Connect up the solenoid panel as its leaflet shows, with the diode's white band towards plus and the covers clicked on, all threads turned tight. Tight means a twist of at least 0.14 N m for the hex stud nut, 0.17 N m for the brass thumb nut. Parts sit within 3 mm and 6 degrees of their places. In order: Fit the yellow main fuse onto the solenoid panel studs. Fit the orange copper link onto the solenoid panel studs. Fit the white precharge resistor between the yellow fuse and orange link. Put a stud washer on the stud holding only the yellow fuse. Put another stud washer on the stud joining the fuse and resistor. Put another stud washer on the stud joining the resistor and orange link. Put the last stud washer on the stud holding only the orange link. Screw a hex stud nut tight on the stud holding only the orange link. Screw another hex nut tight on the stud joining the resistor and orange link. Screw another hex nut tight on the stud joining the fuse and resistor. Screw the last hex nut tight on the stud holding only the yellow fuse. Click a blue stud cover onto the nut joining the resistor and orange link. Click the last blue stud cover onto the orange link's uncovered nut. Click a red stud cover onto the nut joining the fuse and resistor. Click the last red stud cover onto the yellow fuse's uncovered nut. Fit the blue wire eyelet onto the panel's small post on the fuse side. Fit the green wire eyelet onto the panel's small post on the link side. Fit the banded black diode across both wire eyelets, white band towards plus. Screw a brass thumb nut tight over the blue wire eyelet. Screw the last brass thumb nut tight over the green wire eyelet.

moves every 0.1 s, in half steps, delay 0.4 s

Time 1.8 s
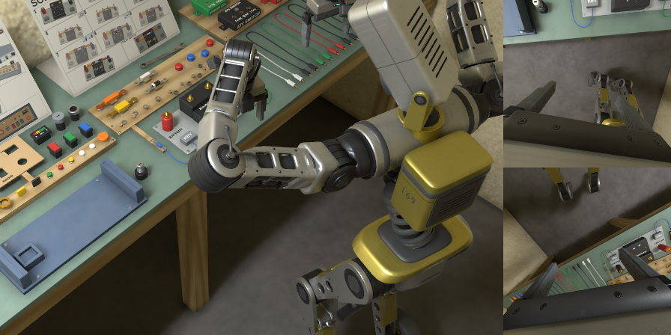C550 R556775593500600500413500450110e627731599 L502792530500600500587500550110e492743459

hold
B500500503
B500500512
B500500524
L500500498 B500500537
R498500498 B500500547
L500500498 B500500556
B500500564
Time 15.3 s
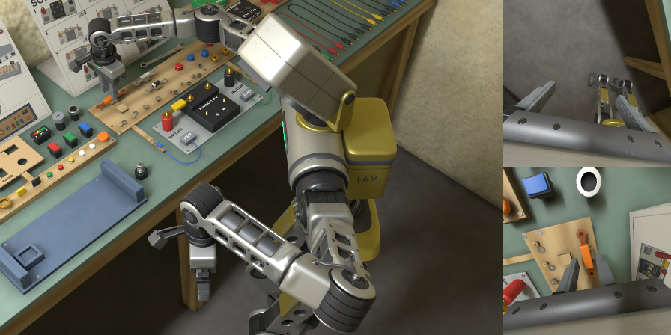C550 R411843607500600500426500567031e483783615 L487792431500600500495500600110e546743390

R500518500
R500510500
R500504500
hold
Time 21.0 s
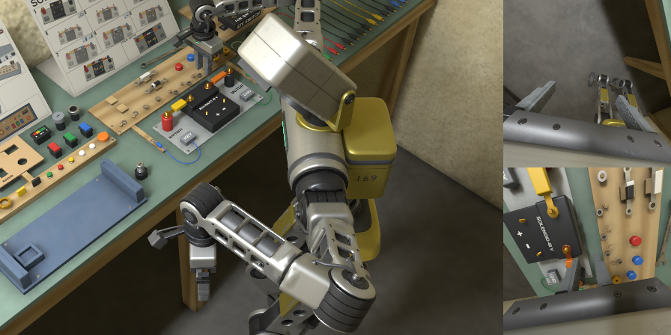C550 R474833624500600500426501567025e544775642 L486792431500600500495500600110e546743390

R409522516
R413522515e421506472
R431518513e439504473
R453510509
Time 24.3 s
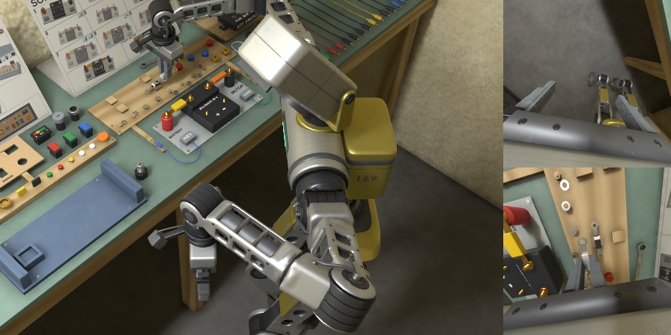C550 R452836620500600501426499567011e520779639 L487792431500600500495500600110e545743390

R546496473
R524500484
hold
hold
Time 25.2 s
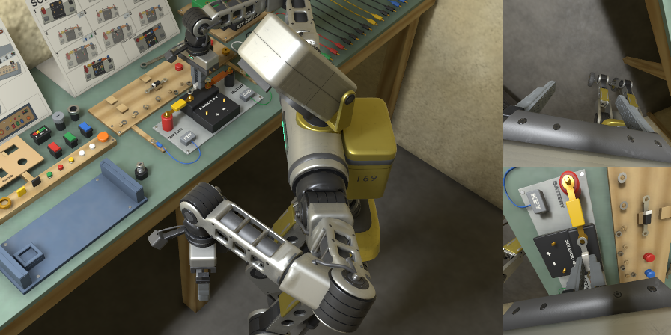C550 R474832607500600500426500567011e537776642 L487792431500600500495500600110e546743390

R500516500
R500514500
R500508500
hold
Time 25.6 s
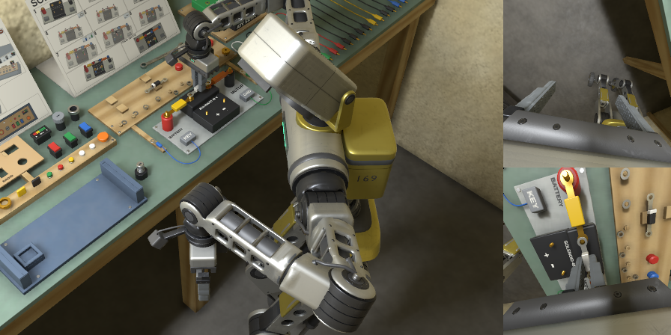C550 R474835607500600500426500567011e537776642 L487792431500600500495500600110e546743390

hold
R500500500500500500511
hold
hold
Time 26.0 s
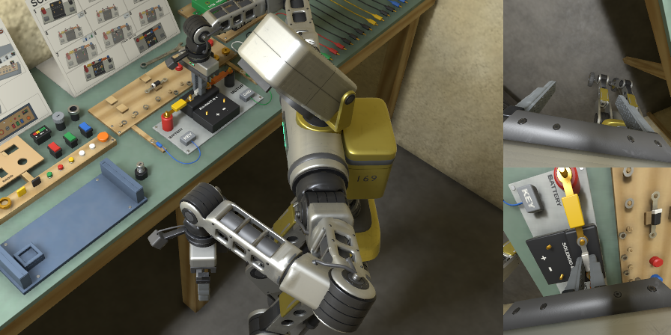C550 R474838607500600500426500567011e537776642 L487792431500600500495500600110e546743390

hold
R500490500
R500470500
R479466495500494500500
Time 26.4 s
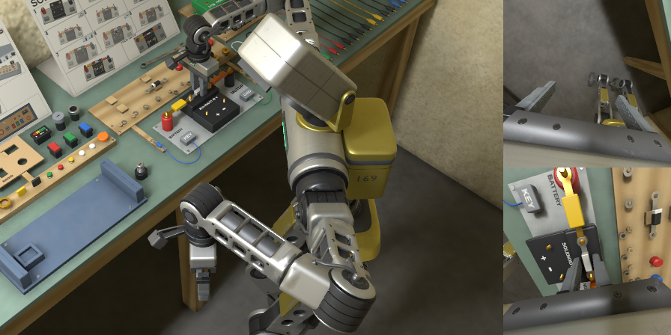C550 R474838607500600500426500567022e537776642 L487792431500600500495500600110e546743390

R441480485500486500500
R412496477500480500500
R403508476500478500500e402510481
R407518476500478500500e409508475
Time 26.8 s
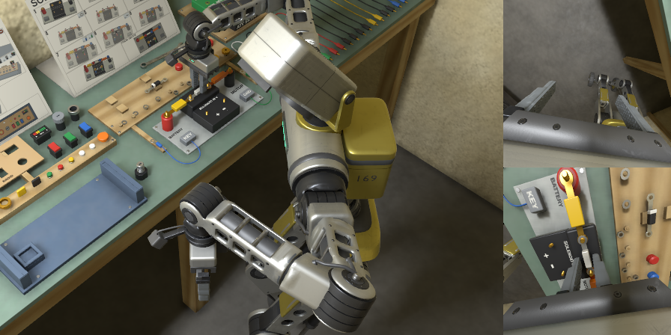C550 R474834607500600500426500567022e538776642 L487792431500600500495500600110e546743390

R408528478500478502500e417508470
R410534477500478502500
R412536477500480502500
R424534481500482502500
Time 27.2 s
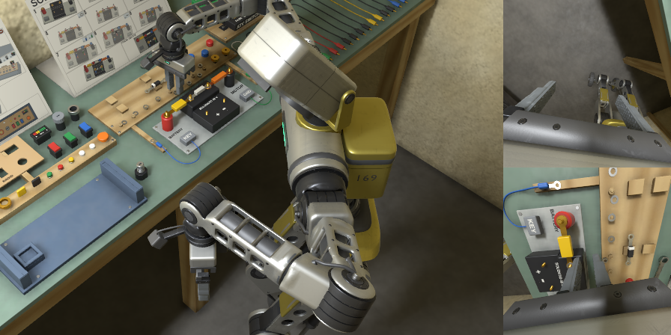C550 R455833602500600500417501555022e520778639 L487792431500600500495500600110e546743390

R441526487500486502500
R465514493500492500500
R485506496
hold
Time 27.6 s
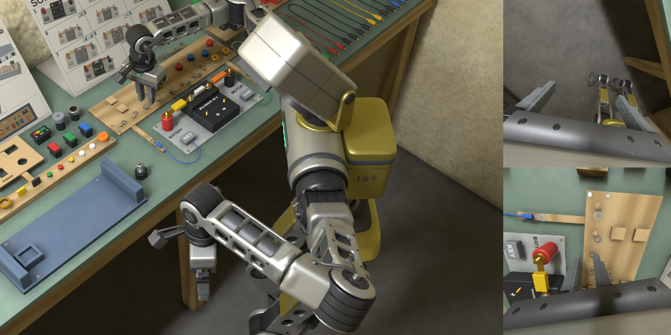C550 R436841597500600500409500541022e502781631 L487792431500600500495500600110e546743390

R502500502500500502500
R502500502
hold
R500510500
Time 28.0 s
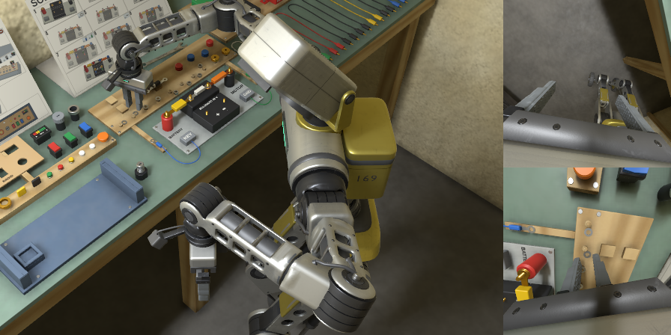C550 R429843596501600500407501536022e495783626 L487792431500600500495500600110e546743390

R500526500
R500534500
R500530500
R498518500
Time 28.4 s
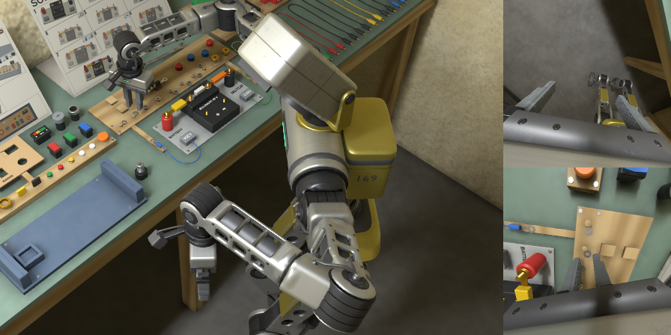C550 R430844596500600500407500536022e495783627 L487792431500600500495500600110e546743390

R500508500
hold
hold
R500502500500500500478
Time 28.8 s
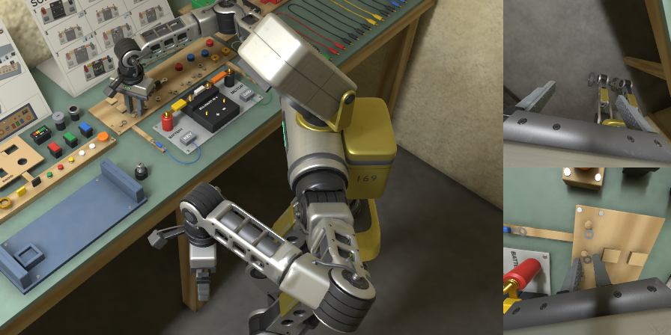C550 R430850596500600500407500536022e495785626 L487792431500600500495500600110e546743390

hold
hold
hold
R498492500
R500474500
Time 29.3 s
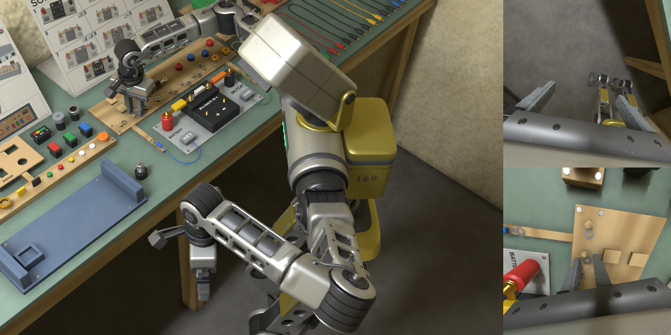C550 R430850596500600500407500536015e495785626 L487792431500600500495500600110e546743390

R513454494500506500500
R534446485500516500500
R551446476500522500500
R560450471500526498500
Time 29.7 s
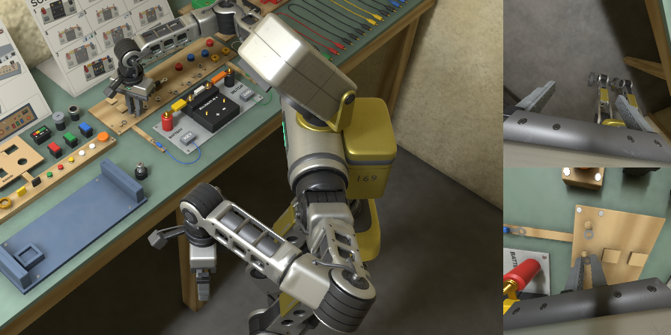C550 R430848596500600500407500536014e495784626 L487792431500600500495500600110e546743390

R564460468500528498500
R568472465500530498500
R560484471500526498500
R543494479500520498500
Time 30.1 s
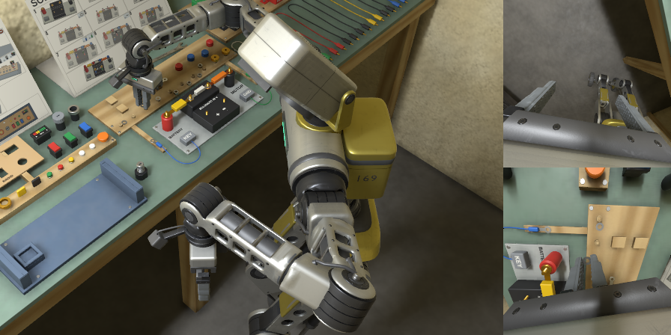C550 R438838592499600500412499548014e499781629 L487792431500600500495500600110e546743390

R526500488500512498500
hold
hold
hold
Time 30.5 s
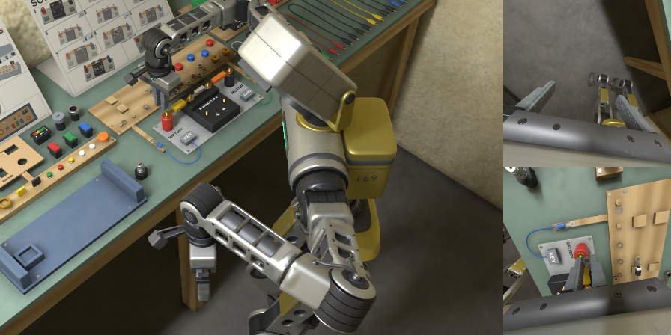C550 R451832585500600500424500564014e505779633 L487792431500600500495500600110e546743390

R500510498
R500520498
R500522500
R500518500
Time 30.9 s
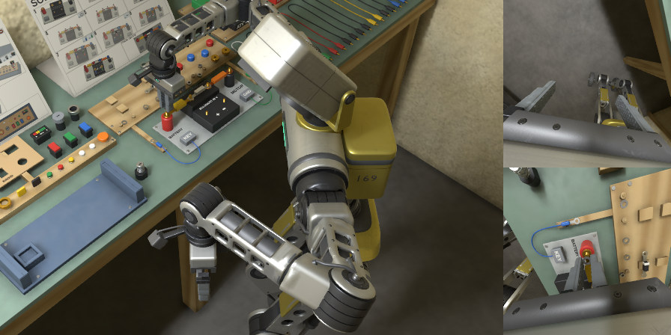C550 R453832584500600500426500567014e506779634 L487792431500600500495500600110e546743390

R500516500
R500514500
R500508500
Re500490502
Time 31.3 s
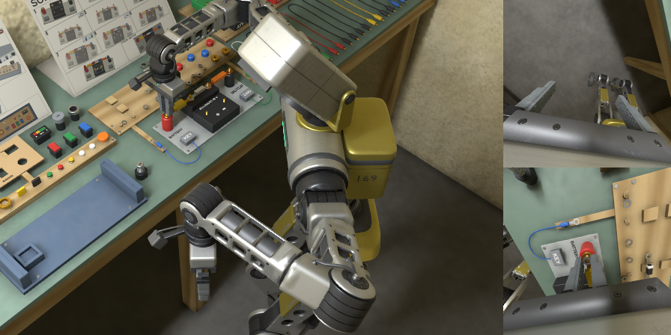C550 R453836584500600500426500567014e506780634 L487792431500600500495500600110e546743390

hold
R500500500
hold
R500500500500500500510
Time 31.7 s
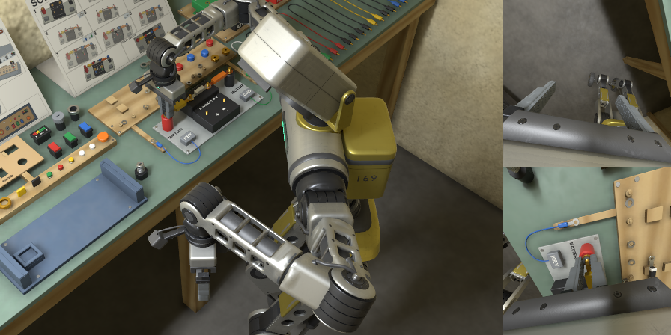C550 R453838584500600500426500567014e506780634 L487792431500600500495500600110e546744390

R500500500500500500508
R500498500
R500484500
R494470501
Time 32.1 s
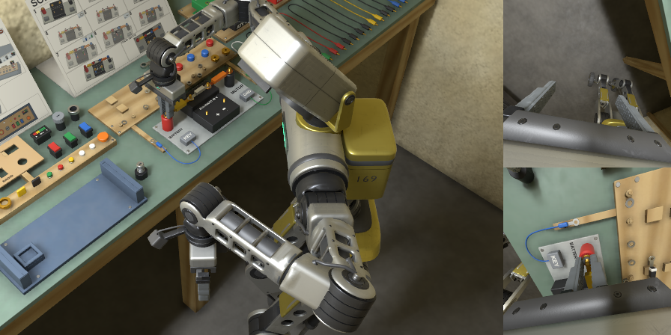C550 R453838584500600500426500567019e506780634 L487792431500600500495500600110e546744390

R464474503500498502500
R430486507500494500500
R414506507500492500500
R414524507500490500500
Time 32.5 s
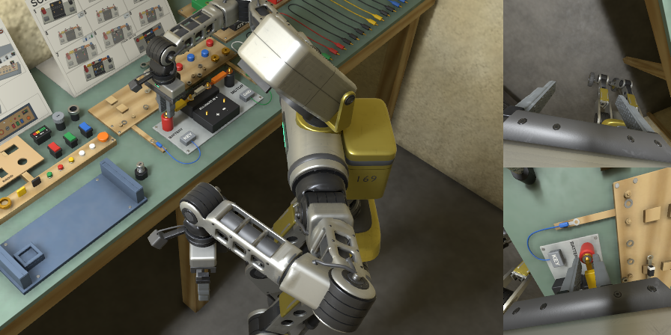C550 R453836584500600500426500567022e506780634 L487792431500600500495500600110e546744390

R420538506500492500500
R426542505500492502500
R442536505500494502500
R460526504500496502500
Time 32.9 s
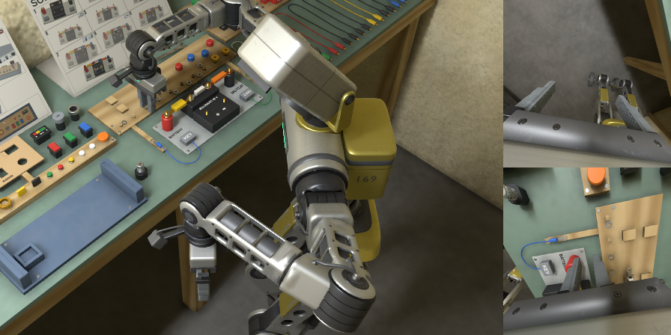C550 R436835586501600500422500563022e495780627 L487792431500600500495500600110e546744390

R480514503
hold
hold
hold
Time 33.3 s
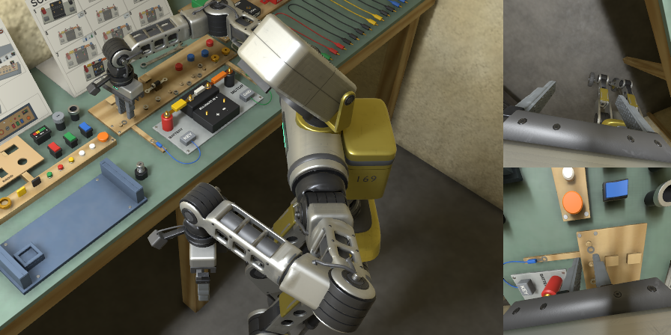C550 R424842586501600500420501560022e488783621 L487792431500600500495500600110e546744390

R500518500
R500534500
R500534500
R500524500
R500512498
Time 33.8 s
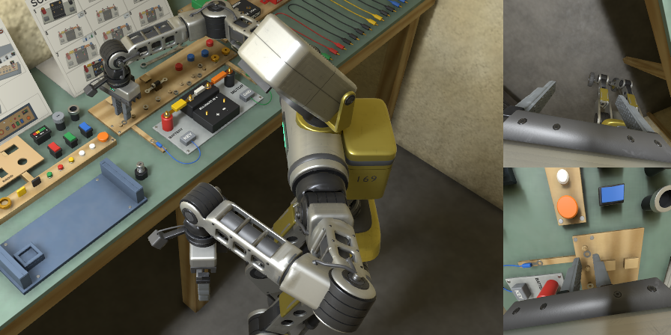C550 R423843587500600500419500559022e487783619 L487792431500600500495500600110e546744390

R500504498
hold
hold
R500502500500500500478
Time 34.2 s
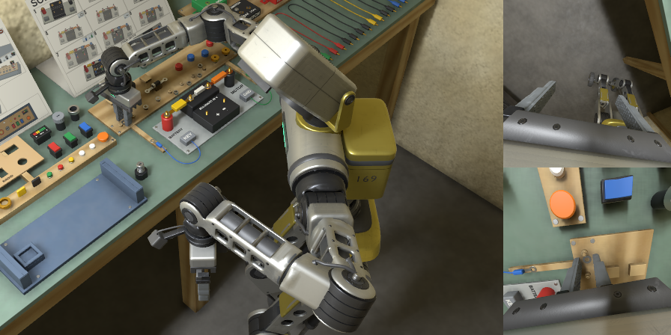C550 R423850587500600500419500559022e487786619 L487792431500600500495500600110e546744390

hold
hold
hold
R500492500
R500472500
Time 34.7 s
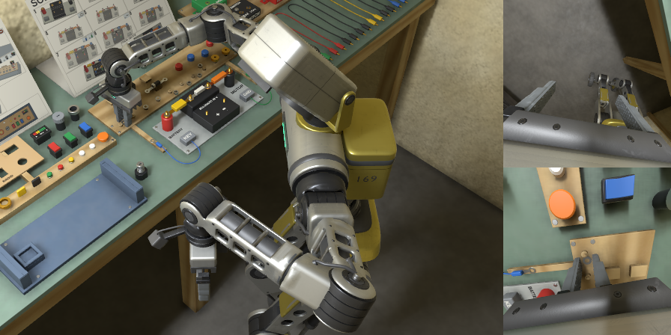C550 R423850587500600500419500559014e487786619 L487792431500600500495500600110e546744390

R519456505
R553450516500504500500
R579454526500506500500
R589458529500506498500
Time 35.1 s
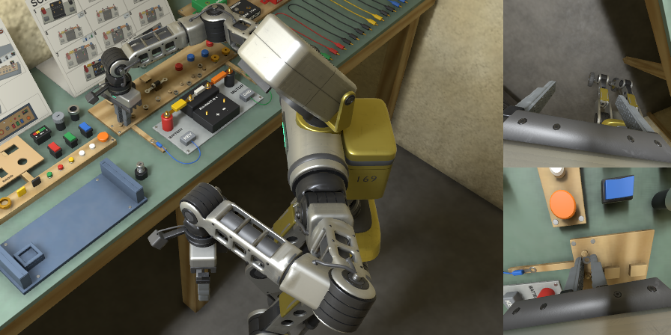C550 R423849587500600500419500559014e487786619 L487792431500600500495500600110e546744390

R593462528500506498500
R596468530500506498500
R598478530500506498500
R600488529500508498500
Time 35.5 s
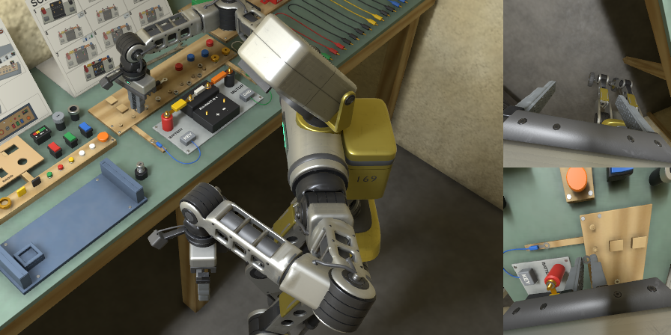C550 R435839591499600500421499561014e495782627 L487792431500600500495500600110e546744390

R589496527500506498500
R566498520500504498500
R540500512
hold
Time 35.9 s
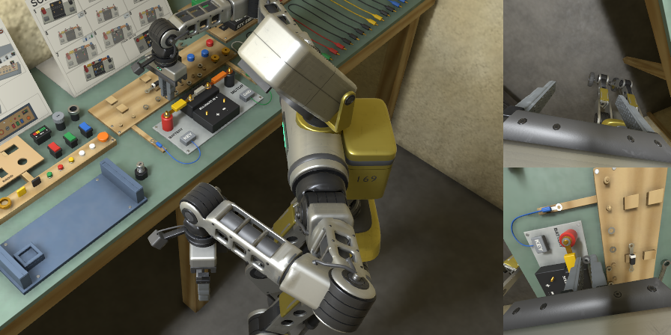C550 R456832597499600500424499565014e513779637 L487792431500600500495500600110e546744390

hold
R500500500
hold
R500506502
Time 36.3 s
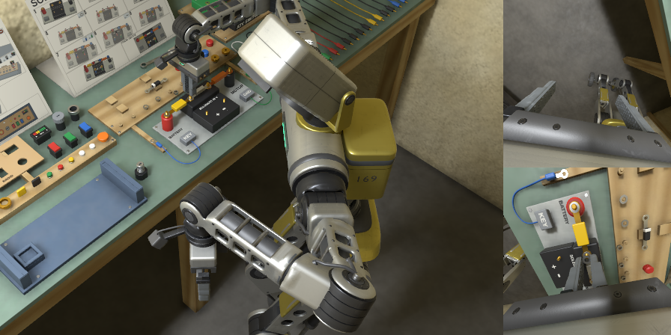C550 R469832601500600500426500567014e528778641 L487792431500600500495500600110e546744390

R500514502
R502518502
R502518502
R500516500
R500516500
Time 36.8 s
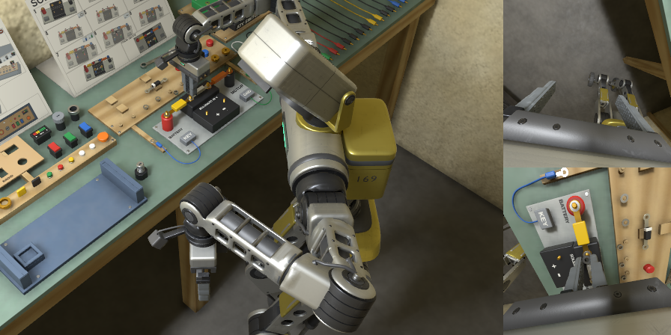C550 R469833601500600500426500567014e528778641 L487792431500600500495500600110e546744390

R500512500
hold
hold
hold
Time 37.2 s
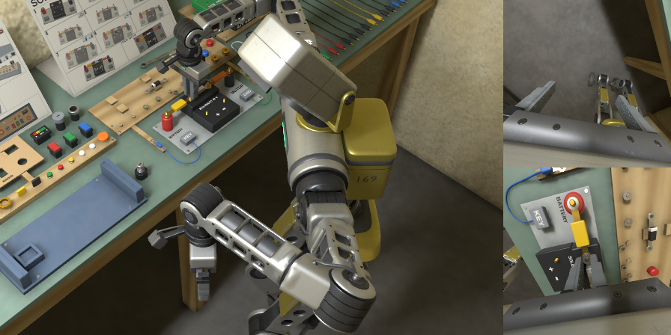C550 R469836601500600500426500567014e529778641 L487792431500600500495500600110e546744390

R500500500500500500510
R500500500500500500508
hold
hold
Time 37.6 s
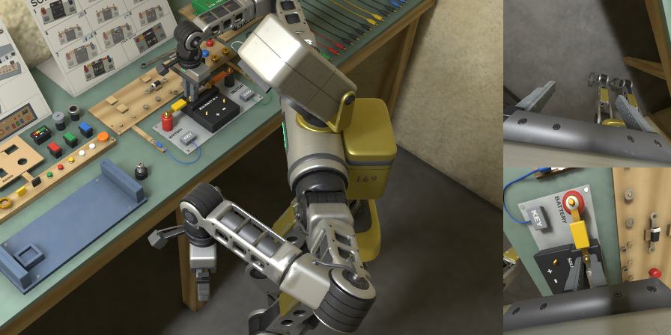C550 R469838601500600500426500567014e529778641 L487792431500600500495500600110e546744390

R500492500
R500478500
R480472499
R443480499
R417496499e427500485
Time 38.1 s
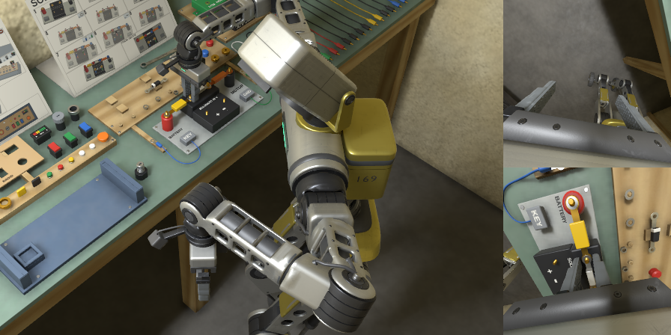C550 R469838601500600500426500567022e529778641 L487792431500600500495500600110e546744390

R409514500
R411530499
R417542499
R429540501
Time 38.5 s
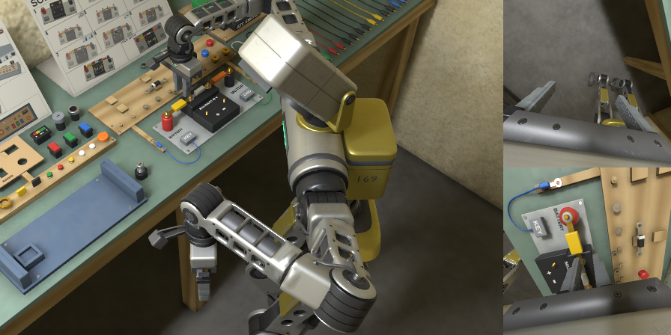C550 R461833601500600500426500567022e524778640 L487792431500600500495500600110e546744390

R450532502
R470520501
R488508500
hold
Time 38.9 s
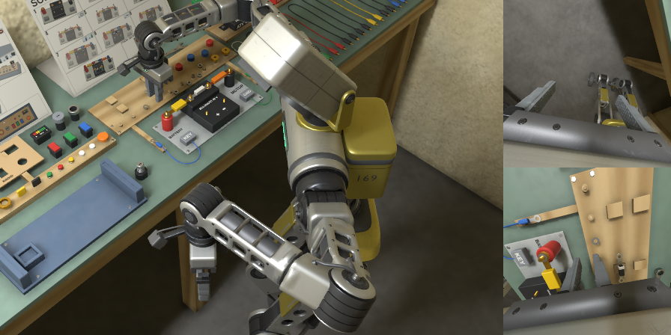C550 R442840601501600500426501567022e507780634 L487792431500600500495500600110e546743390

hold
R500512500
R500522500
R500524500
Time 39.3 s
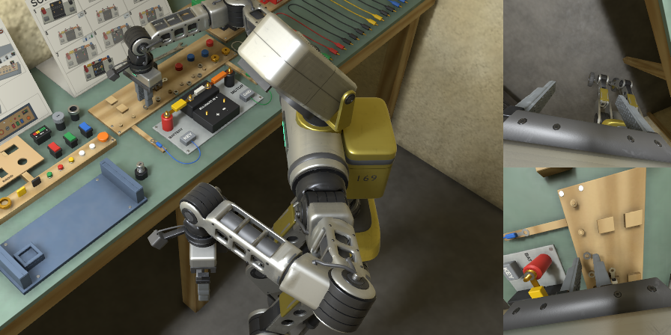C550 R436843601500600500426500567022e501782631 L487792431500600500495500600110e546743390

R500518500
R500510500
hold
hold
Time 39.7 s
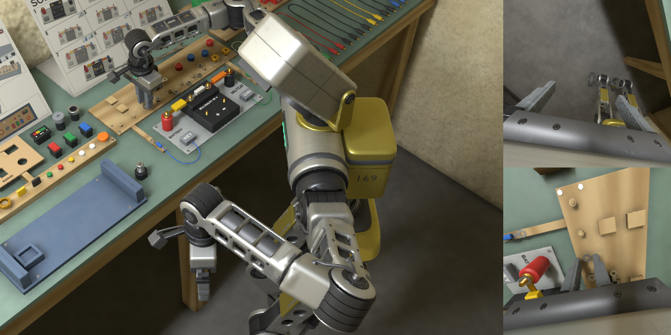C550 R436846601500600500426500567022e501783631 L487792431500600500495500600110e546743390

hold
R500500500500500500478
hold
hold
hold
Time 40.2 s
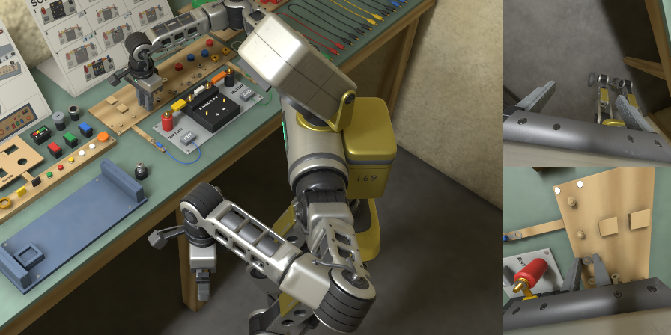C550 R436848601500600500426500567022e501784631 L487792431500600500495500600110e546743390

R500490500
R500472500
R519458505
R553456514
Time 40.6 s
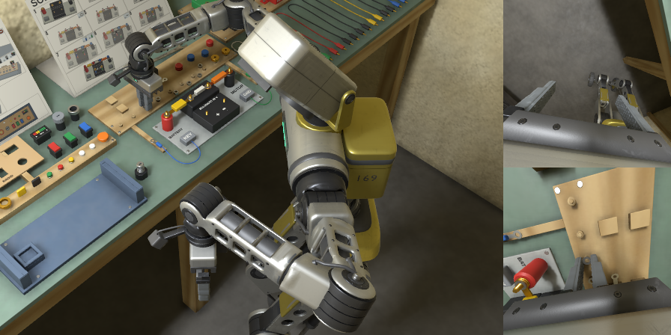C550 R436848601500600500426500567015e501784631 L487792431500600500495500600110e546743390

R578460522
R587462525
R589468527
R591474529
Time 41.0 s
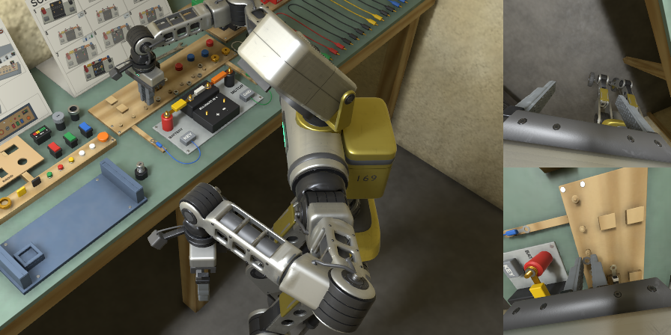C550 R439842602500600500426500567015e503782632 L486792431500600500495500600110e546743390

R593482526
R593492526
R581498524e588492507
R559500517e567500502
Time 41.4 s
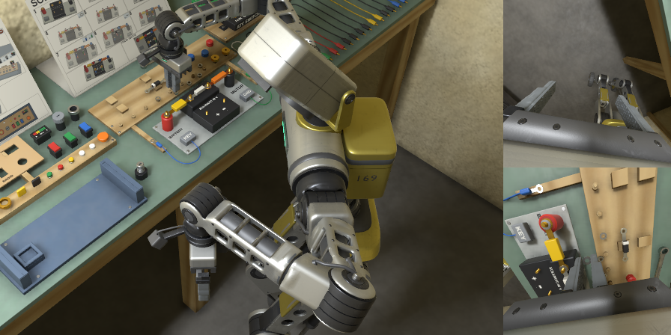C550 R459834607499600500426499567015e521778640 L487792431500600500495500600110e545743390

R536500509
R515500504
hold
hold
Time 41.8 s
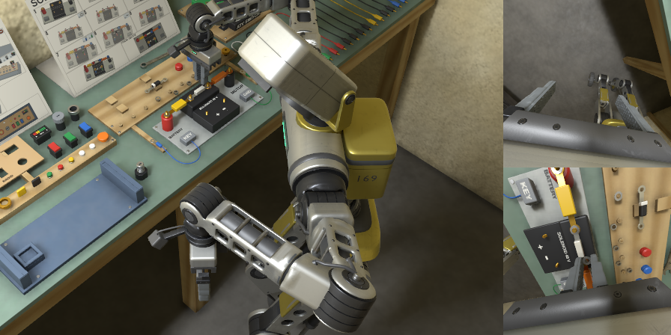C550 R477832613500600500426500567015e541775642 L487792431500600500495500600110e545743390

R498510500
R500520502
R500520502
R500516500
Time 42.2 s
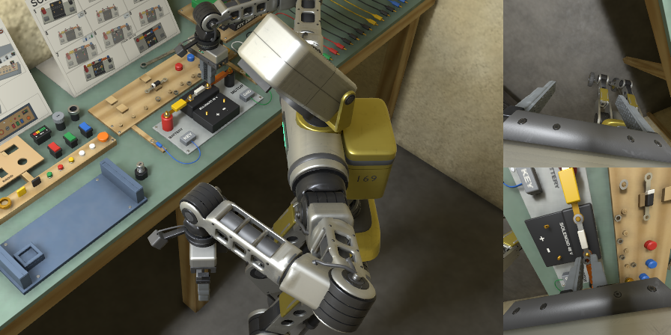C550 R480832614500600500426500567015e547775642 L487792431500600500495500600110e546743390

R500516500
R500514500
R500508500
hold
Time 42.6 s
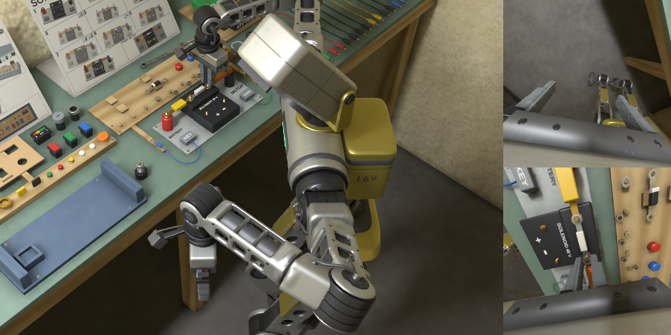C550 R480836614500600500426500567015e547775642 L487792431500600500495500600110e546743390

hold
hold
R500500500500500500510
R500500500500500500507
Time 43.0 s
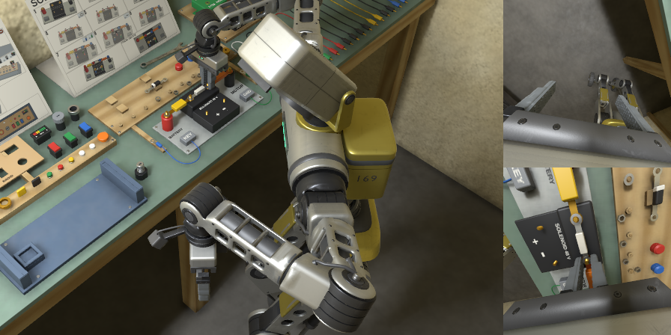C550 R480838614500600500426500567015e546775642 L487792431500600500495500600110e546743390

hold
hold
R500492500
R500478500
R477472497
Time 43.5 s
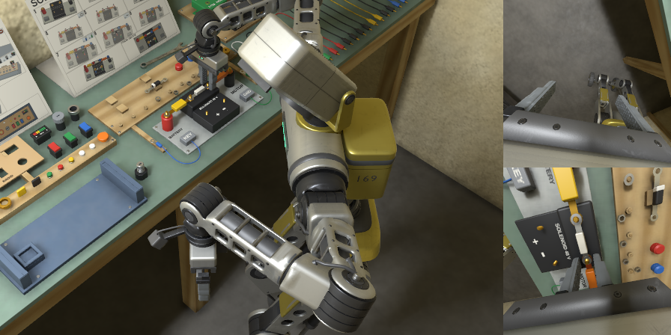C550 R480838614500600500426500567022e546775642 L487792431500600500495500600110e546743390

R438478493
R409496490
R401514487
R403528487
